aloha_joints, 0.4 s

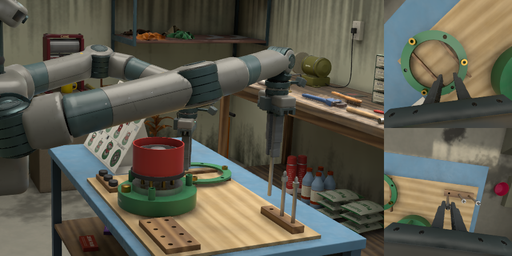R joints 105 15 -102 47 -74 95 -149, 789 -178 202, 0 0 -100, -1 -100 0, 16. L joints 102 31 -110 83 -79 78 -163, 694 209 61, 0 0 -100, -53 -85 0, 33. Torso joints 626. Base. Camera -116 -1632 646, 40 89 -22, 92 -40 4
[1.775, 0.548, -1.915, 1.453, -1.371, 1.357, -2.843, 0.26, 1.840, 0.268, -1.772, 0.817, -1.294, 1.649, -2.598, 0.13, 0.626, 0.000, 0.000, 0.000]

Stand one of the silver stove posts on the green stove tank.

[1.775, 0.548, -1.915, 1.452, -1.371, 1.357, -2.843, 0.26, 1.970, 0.290, -1.732, 1.036, -1.225, 1.724, -2.280, 0.07, 0.626, 0.000, 0.000, 0.000]
